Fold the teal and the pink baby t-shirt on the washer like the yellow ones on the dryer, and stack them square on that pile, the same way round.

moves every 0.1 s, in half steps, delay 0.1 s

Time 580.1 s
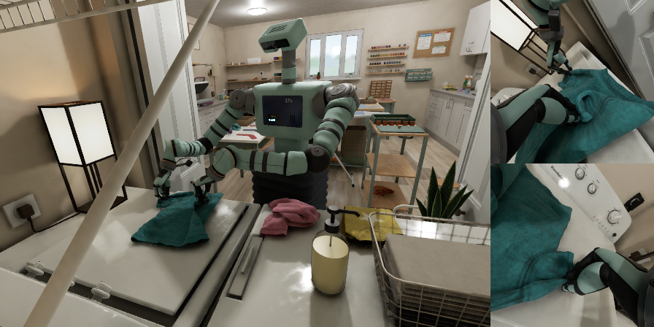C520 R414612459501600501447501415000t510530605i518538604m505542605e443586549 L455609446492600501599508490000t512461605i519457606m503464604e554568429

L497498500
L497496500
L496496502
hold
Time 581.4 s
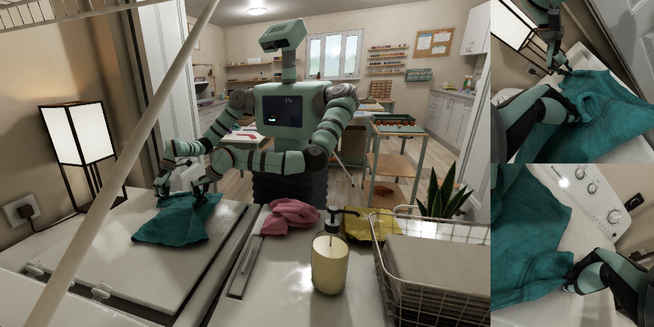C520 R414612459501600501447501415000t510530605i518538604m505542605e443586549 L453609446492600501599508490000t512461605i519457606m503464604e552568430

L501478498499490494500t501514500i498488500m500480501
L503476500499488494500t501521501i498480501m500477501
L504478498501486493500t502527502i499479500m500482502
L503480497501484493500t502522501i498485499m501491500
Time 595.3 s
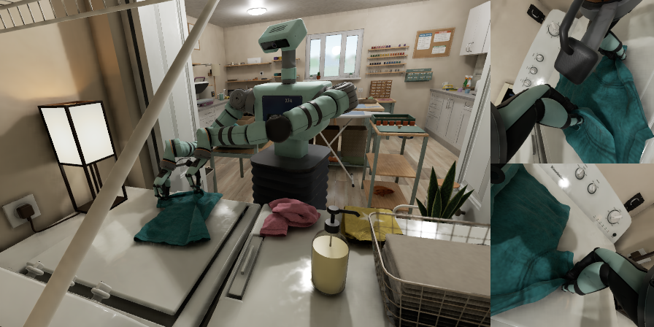C520 R414612459501600501447501415000t510530605i518538604m505542605e443586548 L449600451513599490557500582000t515466605i519457606m505462605e526546447

Lt498520500i499481500
Li499486499m499485500
Lt500507500i499494499m500493500
Lt500502500m500497500
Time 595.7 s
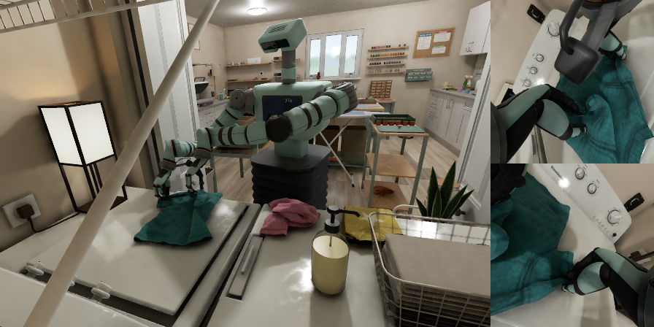C520 R414612459501600501447501415000t510530605i518538604m505542605e443586548 L449600451513599490557500582031t513483605i518438606m504440605e526546447

hold
hold
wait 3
L503494500
L504490501e497486497
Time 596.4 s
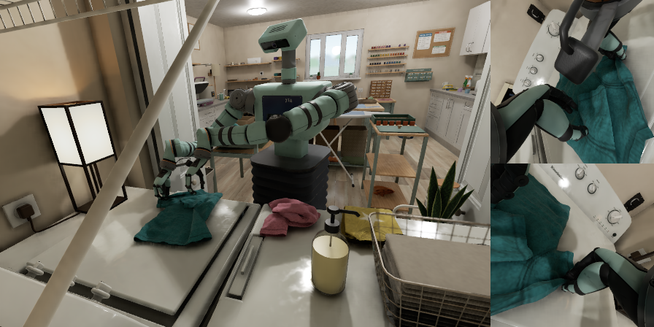C520 R414612459501600501447501415000t510530605i518538604m505542605e443586548 L449600451513599490557500582036t513485605i518436605m504437605e526546447

L504488501e497480497
L503488500e497482497
L503488500e496482499
L502488501e497484500
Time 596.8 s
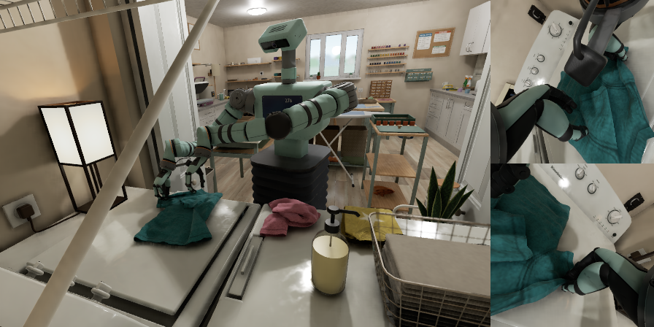C520 R414612459501600501447501415000t510530605i518538604m505542605e443586548 L450599451513599490557500582036t513485605i518436605m504437605e526542446

hold
hold
L503496500
hold
hold
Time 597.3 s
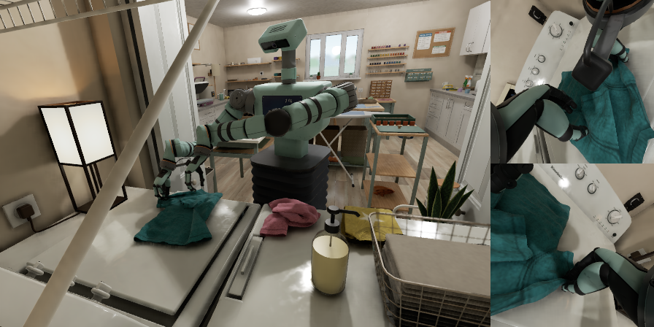C520 R414612459501600501447501415000t510530605i518538604m505542605e443586548 L449597451513599490557500582036t513485605i518436605m504437605e525540446

hold
L511492496501504506500
L522488489500510510500
L528484481501512511500
L532482477501514514500
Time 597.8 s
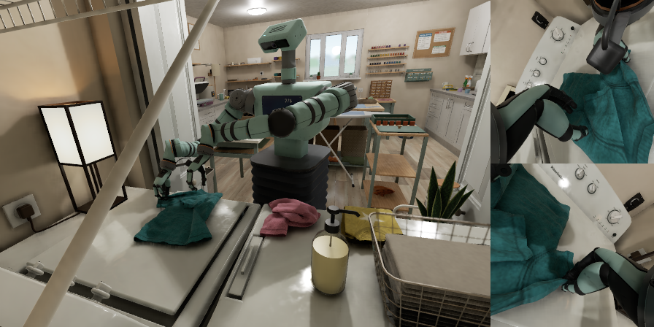C520 R414612459501600501447501415000t510530605i518538604m505542605e443586548 L452596450508599490561503580036t513485605i518436605m504437605e528539441

L533484472502518517500
L535486469502520517500
L536490465500522510500
L534492458499524502500
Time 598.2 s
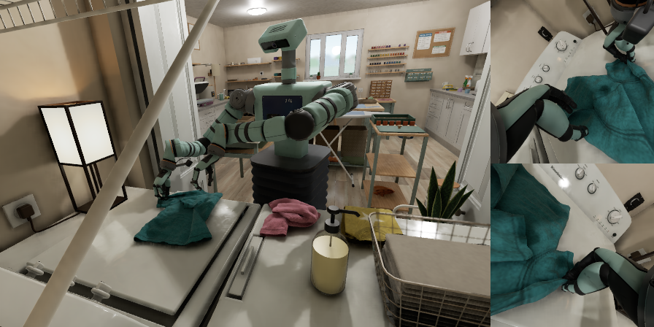C520 R414612459501600501447501415000t510530605i518538604m505542605e443586548 L458593443495599490570510570036t513485605i518436605m504437605e539539427

L531494453498526499500
L527494450497526497500e550486463
L527494447497524497500
L524494448496522499500
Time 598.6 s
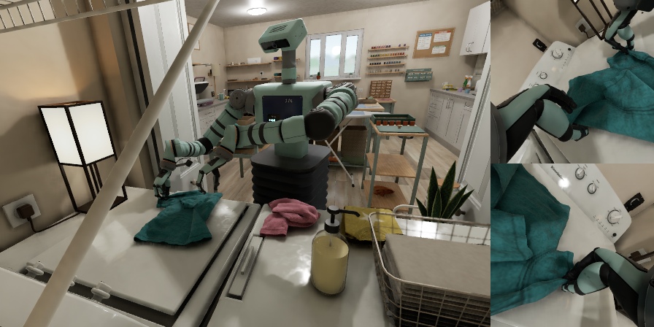C520 R414612459501600501447501415000t510530605i518538604m505542605e443586549 L464592433494599489583511555036t513485605i518436605m504437605e551537418

L520496450497520500500
L516496451498518499500
L514496457498516499500
L512498466498512499500
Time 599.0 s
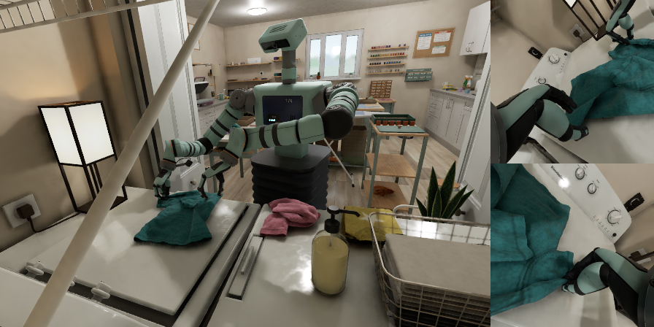C520 R414612459501600501447501415000t510530605i518538604m505542605e443586549 L468592422493599488590512542036t513485605i518436605m504437605e561536412

L507498482
L504498495500502500500
hold
hold
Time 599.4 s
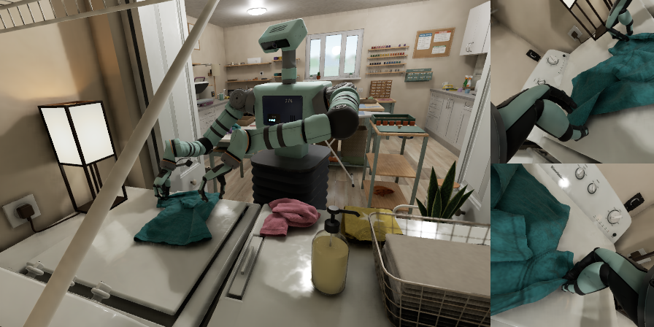C520 R414612459501600501447501415000t510530605i518538604m505542605e443586549 L469592418493599488592511538036t513485605i518436605m504437605e564535411

L497498507500494500500t500502500i500498500m500497500
L493500515502488501500t500508500i500492500m500492500
L491500521503484500500t500511500i500490500m500490500
L490502525503482500500m500492500
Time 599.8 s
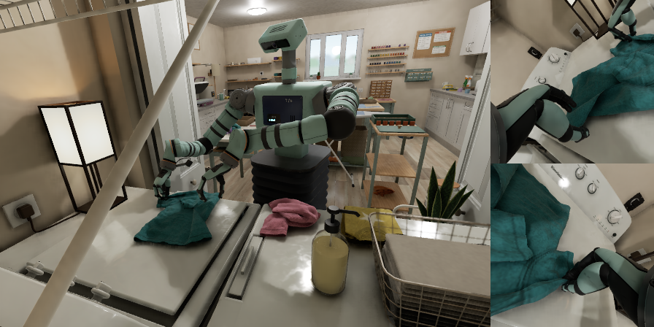C520 R414612459501600501447501415000t510530605i518538604m505542605e443586549 L468592420493599489590511543045t513489605i518432605m504432605e562536412

L487504528504480501500
L486506530504476501500
L485508531504474498500
L484512533504474498500
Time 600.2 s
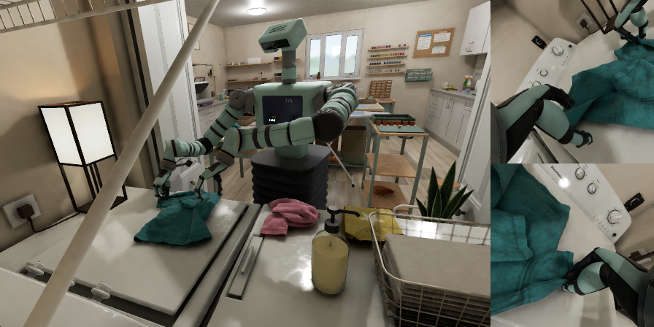C520 R414612459501600501447501415000t510530605i518538604m505542605e443586549 L465594426495599491581509558057t513496605i518426605m504426605e556538415

L484514536504472501500e456508529
L484514536504472501500
L485516534506472499500
L484516533506472499500
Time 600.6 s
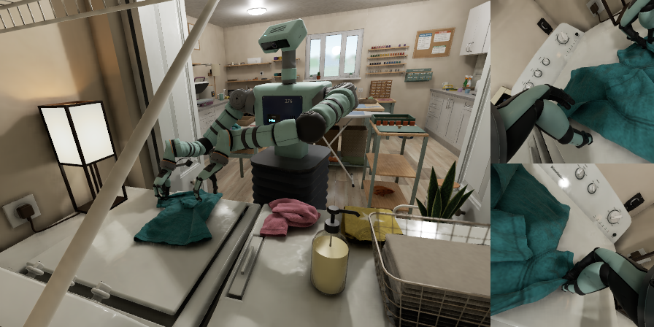C520 R414612459501600501447501415000t510530605i518538604m505542605e442586548 L461598434497600494567507574057t513496605i518426605m504426605e546540422

L484518533503474500500
L486520533503476500500
L486522530504476498500
L487524526504478498500
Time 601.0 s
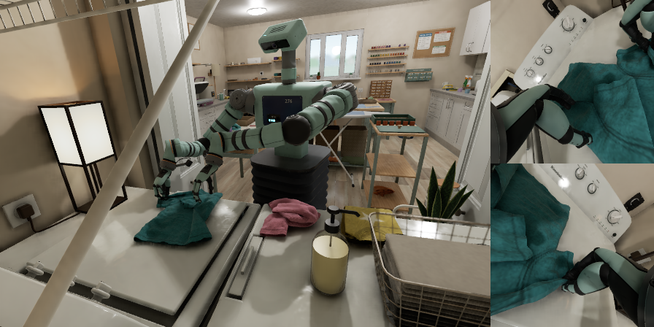C520 R414612459501600501447501415000t510530605i518538604m505542605e442586548 L457602441499600497551503586057t513496605i518426605m504426605e537543430

L488522524503482500500
L492520522503484500500
L493518518503486500500e480504530
L494514513502488501500e481498526
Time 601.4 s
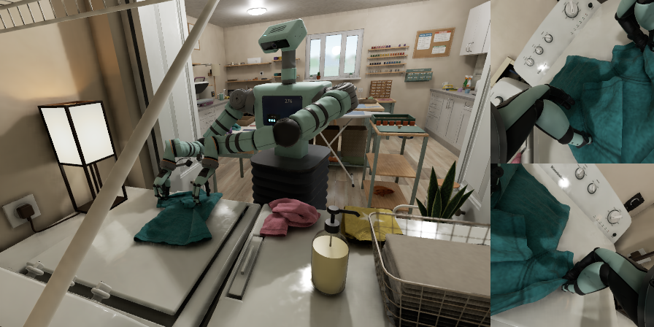C520 R414612459501600501447501415000t510530605i518538604m505542605e442586548 L454608446500600499539500592057t513496605i518426605m504426605e532547438

L498504509
L502500504500498500500
hold
hold
